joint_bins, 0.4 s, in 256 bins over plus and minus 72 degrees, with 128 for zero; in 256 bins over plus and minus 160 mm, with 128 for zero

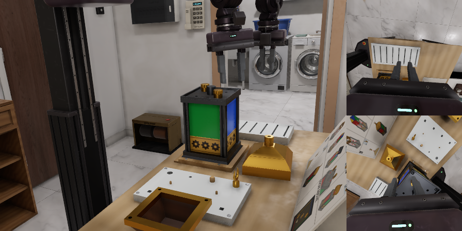R joints 96 6 -120 81 -62 5 36, 506 -16 222, 7 -3 -100, -77 -64 -4, 40. L joints 96 39 -126 82 -59 9 43, 534 278 206, 0 0 -100, 100 0 0, 18. Torso joints 943. Base. Camera 758 -798 376, -47 83 -29, 88 47 -6

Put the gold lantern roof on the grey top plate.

130 124 121 122 135 129 100 103 128 128 128 128 128 128 128 41 128 128 128 128
